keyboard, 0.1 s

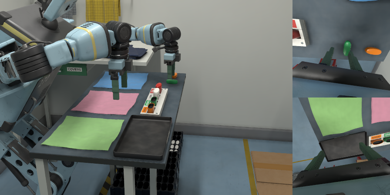R -99 454 1186, 0 100 0, 18 0 98, 110. L 119 586 1740, 0 100 0, 33 0 94, 46. Base. Camera 642, -1 38 93, 100 2 0

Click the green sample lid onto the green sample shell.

L> d2 f1 w6 q2
